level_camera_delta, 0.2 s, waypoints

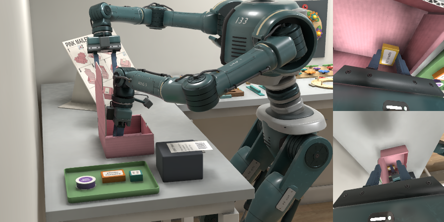R -211 384 1849, 10 93 -36, 97 -1 24, 44. L -163 558 1610, -17 98 -5, 23 -1 -97, 39. Base. Camera 1384, -1 27 96, 100 2 0

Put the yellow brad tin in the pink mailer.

R500500500 L499507500500500500511 B500500500
